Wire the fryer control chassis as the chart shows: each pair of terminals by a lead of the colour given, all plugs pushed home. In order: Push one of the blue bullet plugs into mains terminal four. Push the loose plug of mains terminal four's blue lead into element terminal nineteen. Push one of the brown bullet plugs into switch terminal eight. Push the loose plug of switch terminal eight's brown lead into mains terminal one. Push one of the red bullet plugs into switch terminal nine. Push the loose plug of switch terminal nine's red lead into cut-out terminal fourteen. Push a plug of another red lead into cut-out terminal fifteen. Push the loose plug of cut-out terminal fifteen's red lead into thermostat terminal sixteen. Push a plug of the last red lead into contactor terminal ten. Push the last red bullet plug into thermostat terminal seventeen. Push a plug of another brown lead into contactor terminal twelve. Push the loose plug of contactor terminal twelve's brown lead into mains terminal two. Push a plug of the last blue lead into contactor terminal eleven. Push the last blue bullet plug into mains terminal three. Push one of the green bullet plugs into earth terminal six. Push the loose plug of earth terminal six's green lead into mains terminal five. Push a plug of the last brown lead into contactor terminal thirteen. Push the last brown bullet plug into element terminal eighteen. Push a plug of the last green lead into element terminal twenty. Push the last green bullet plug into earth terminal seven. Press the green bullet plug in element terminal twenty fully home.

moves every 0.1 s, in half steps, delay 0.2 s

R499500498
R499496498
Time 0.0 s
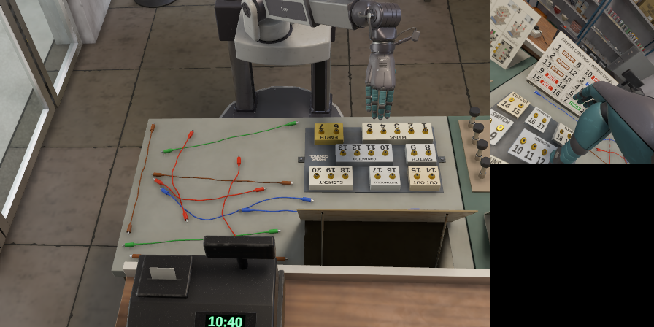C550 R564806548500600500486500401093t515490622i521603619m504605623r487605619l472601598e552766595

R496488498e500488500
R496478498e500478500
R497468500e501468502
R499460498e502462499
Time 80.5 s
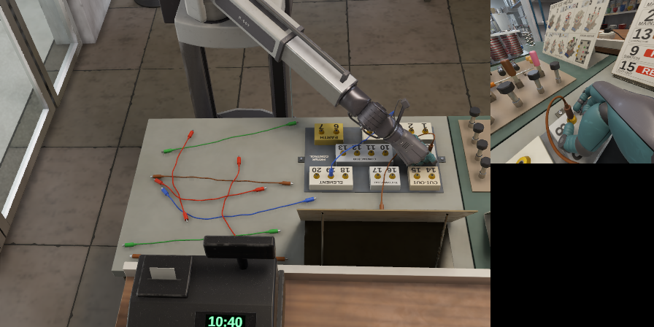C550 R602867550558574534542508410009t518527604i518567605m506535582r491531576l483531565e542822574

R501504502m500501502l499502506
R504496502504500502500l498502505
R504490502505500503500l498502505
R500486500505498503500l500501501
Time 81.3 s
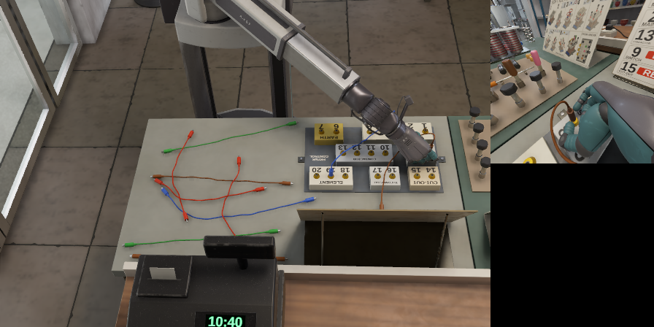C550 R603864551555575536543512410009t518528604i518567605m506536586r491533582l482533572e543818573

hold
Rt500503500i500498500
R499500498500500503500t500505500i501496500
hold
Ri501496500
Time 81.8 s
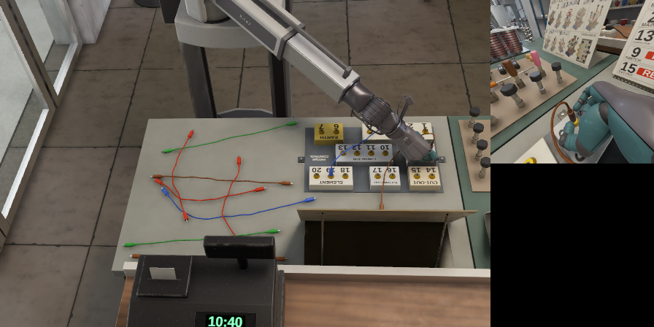C550 R603864551555575536542512410008t518529604i518567605m506536586r491532579l482532570e543818573

Ri500495500
R497498500500500497500t500501500i500495499
Rt500502500i501495499
Rt500503500i500500499
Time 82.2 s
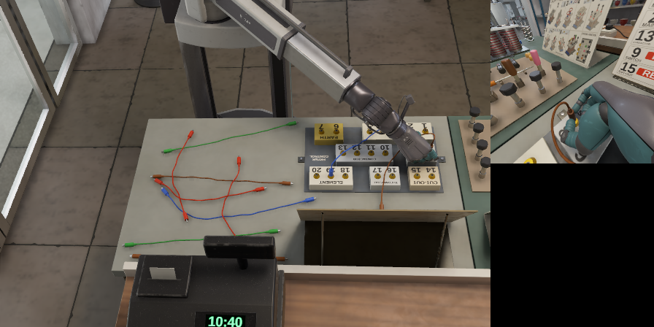C550 R603864551554576536542513410001t518533604i519562605m506536586r491532579l482532570e544817573

hold
Rt501507496i502491495m500499499r500499497l500500499
Rt502516489i504482488m500498496r500499496l501499497
R499500498502500499500t502515490i503484489r500499496l502499496
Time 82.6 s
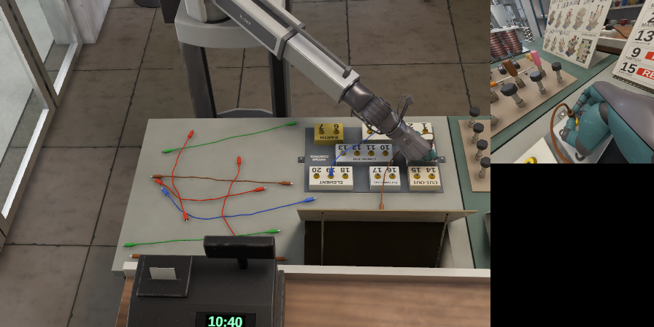C550 R603864551555575536542512410000t518536604i519560604m506536586r491532579l482532570e543818573

Rt502514492i502487492m500498496r501499496l502499496
R497500497502500499500t502515491i503487491m500498496r500499496l502500496
Ri503486491m500499496r500499496l501499496
Rt502515490m500499496r500499496l501499496
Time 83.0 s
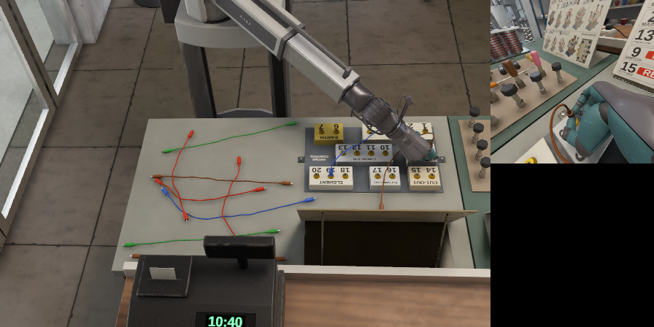C550 R603864551555575537542513410000t518537604i519557603m506534582r492531575l483531565e543818573

Rt502518488i504484488m500499496r500499496l500499496
Rt502520486i504482486m500499496r500499496
R499504498t503523483i505479483m500499496r500499496l500500498
R499512498t503524481i505479482m501499496r500499496
R497520500m500500496r500500496l500501499
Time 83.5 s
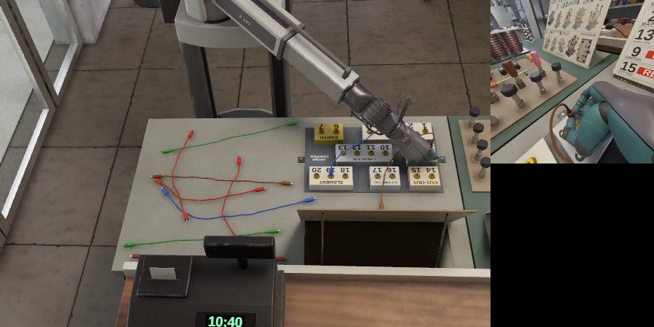C550 R603864551555575537542513410000t518537604i519557603m506532576r492529570l484530559e543818573

R500524500m500500497r500500496l500501499
R501524502
R501518502
hold
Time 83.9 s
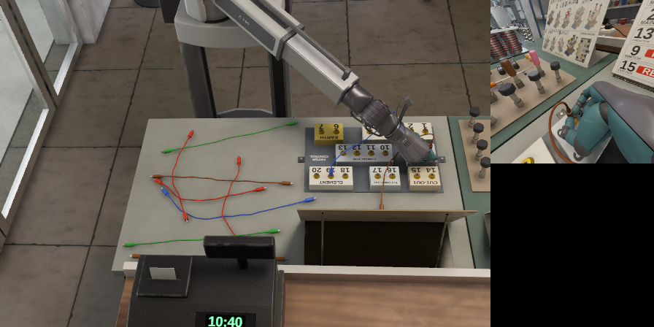C550 R602866550556574537542512410000t520536605i520556602m507532571r492528566l483531557e543820573

R503516503
hold
R503518503
R503520503
R503524503
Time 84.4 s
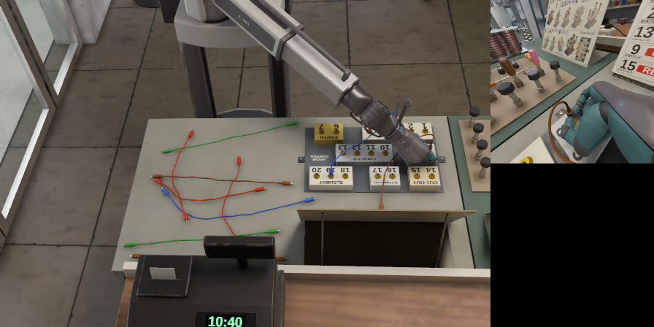C550 R602866550556574536542512410000t521536605i520556602m507532571r492528565l483531557e543820572

R503526503
R503526503
hold
hold
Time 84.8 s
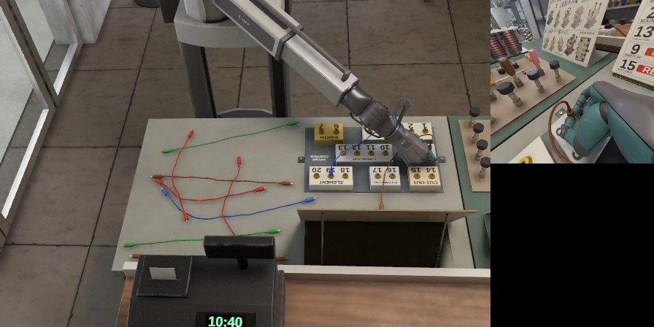C550 R602866550556574536542512410000t521536604i520556601m507532571r492528565l483531557e543821572

R503518503
R503512503
R503510503
hold
R503510503500500500500
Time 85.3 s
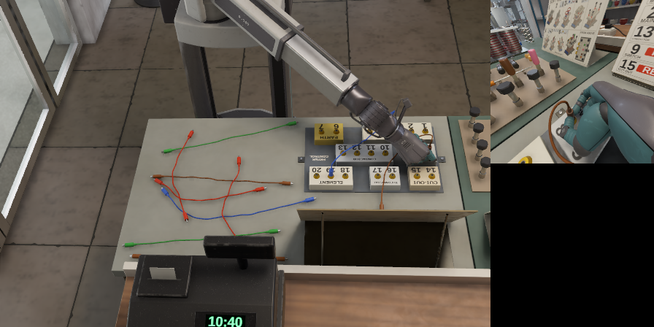C550 R602866550556574537542512410000t521536604i520556601m507532571r492528565l483531557e543820572

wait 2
R503512503t500519487i504484489
Rt500507496i501494497r500500499
Rt500499500i500501500r500501500
R501512502r499500500
Rt500498501i500501501r500500499
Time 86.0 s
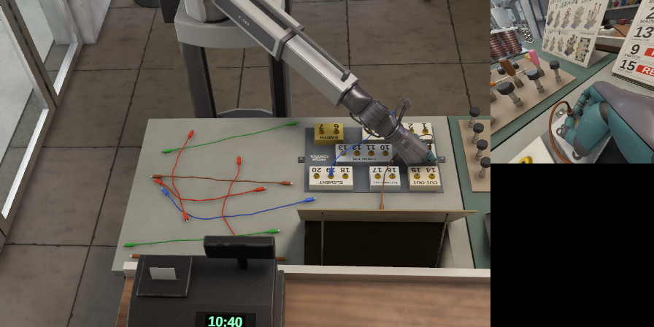C550 R602866550556574536542512410000t521536604i519556602m507532571r492528565l483531557e543820573

Ri500501501r500500499
Rt500497501i500503502
Rt498493500i498508503m500501505r500500503l500500504
Rt496491500i498511503m500502509r500501508l500500505
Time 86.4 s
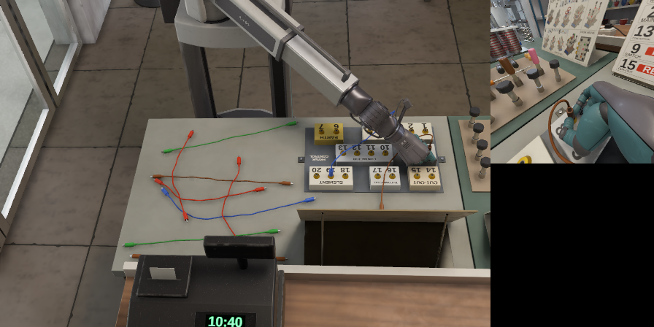C550 R602867550556575536542512410000t522534605i520558601m507532571r492528565l483531557e543821573

Rt497496500i499507502m500502509l499501510
R498502501t498501499i500501501m500501503r500502507l500500505
R486488496500502497500t499499499i499502500m499503507r500502508l500500503
R475470489499504496500i499502500m499502507r499503508l500501502
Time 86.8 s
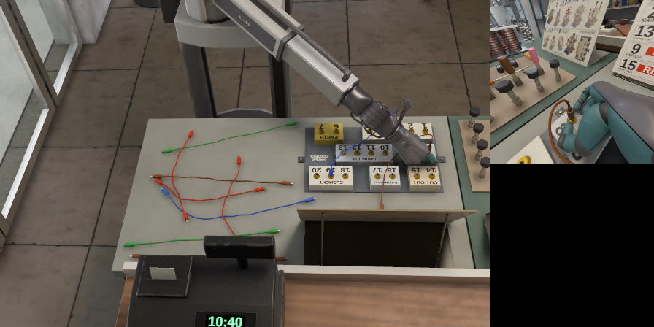C550 R602867550556575536542512410009t519526605i518568605m507533579r492529571l483531562e543821573

R467444486498504494500m500501503r499502505l500501506
R470424486494502492500m500501503r500501500
R478416489486496496500
R488418492477488501500m500501502
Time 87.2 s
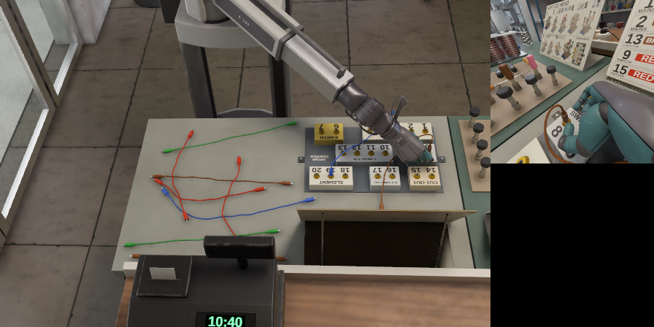C550 R599862549558574534541510409012t518526604i517569605m506535585r491531579l482532566e538816573

R493426495473484505500
R495432494473482505500r500499499
R492436491471482506500
R487444485470482507500
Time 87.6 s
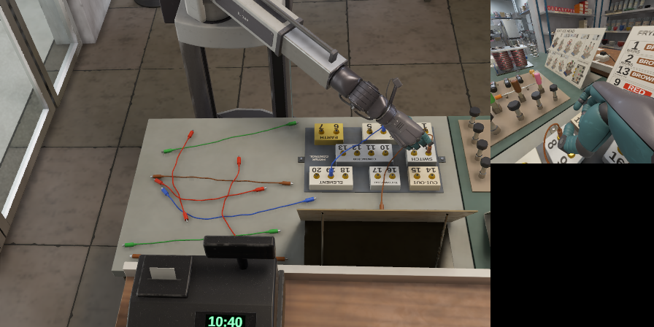C550 R595845547557578527546498411013t518525604i517570605m506536587r492532579l482532570e534802574

R477464472471484511500
R467482460472486513500
R462498454473484515500
R462506454476484518500
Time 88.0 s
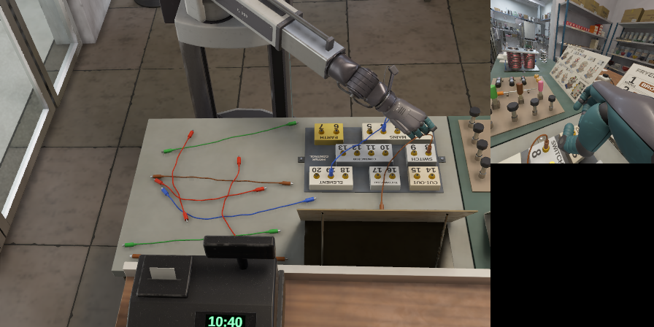C550 R593832544549586516558481421013t518525604i517570605m506536587r492531579l482532570e532791573

R462510454474486519500
R460510455474486519500
R461512457475484520500
R463512455475484520500
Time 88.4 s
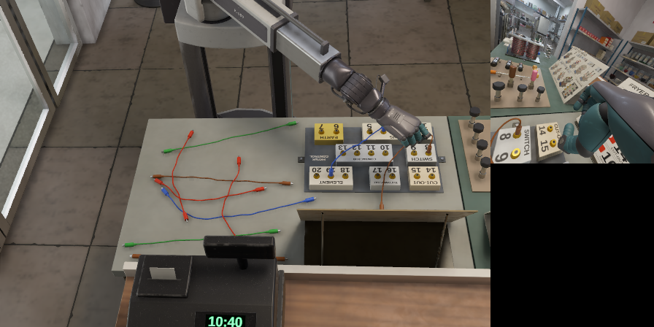C550 R583832532534594500571474435013t518525604i517570605m506536587r492531579l482532570e528790567

R463514455477482522500
R461514457478482521500
R460516455478484521500
R462520454478482523500
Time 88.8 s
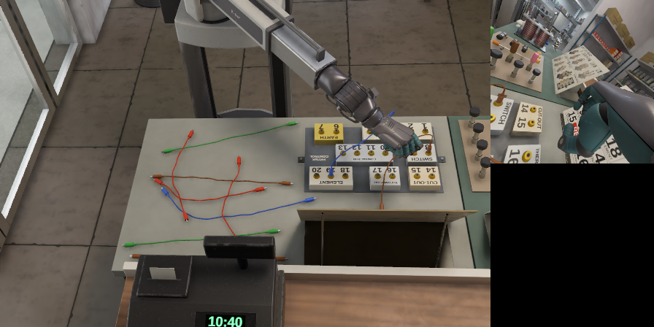C550 R576835523522597487581475448013t518525604i517570605m506536587r492531579l482532570e525790560

R462526454479482522500
R463532455482482522500
R468544461484480524500
R473556468486478524500
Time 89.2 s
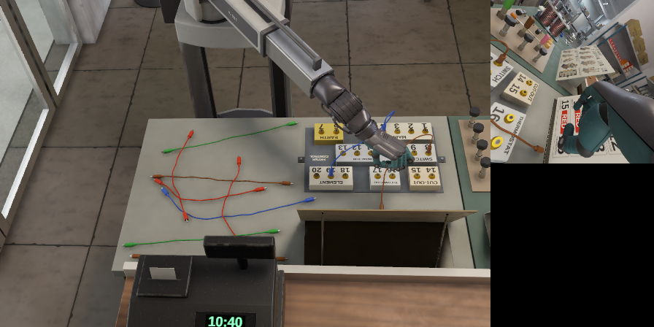C550 R566840512507596472592483466013t518525604i517570605m506536587r492531579l482532570e521792553

R479562478489480522500
R486562486493482519500
R492554491496488514500
R496540495499494508500
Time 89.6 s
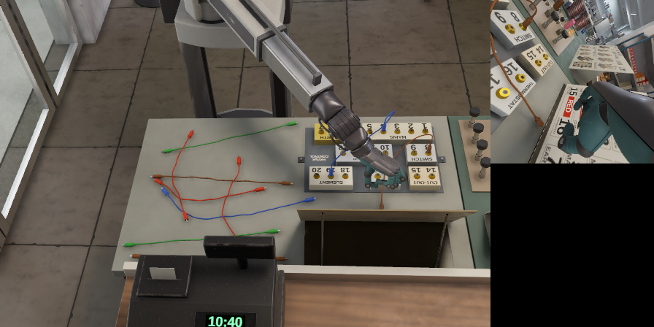C550 R560852504496592462598497482013t518525604i517570605m506536587r492531579l482532570e521800546

R497522500501496504500
hold
hold
hold
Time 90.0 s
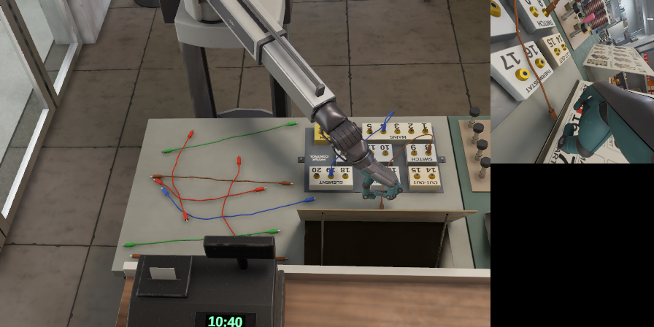C550 R559861503491591460599505489013t518525604i517570605m506536587r492531579l482532570e522807544

hold
R500512497494504499500t500502500i500498500
R503526497490506500500
R504540499486510501500t500509498i501491497m500499497r500499497l500500498
R503546497481512503500t500502500i500498500m500501500r500500499l500501501
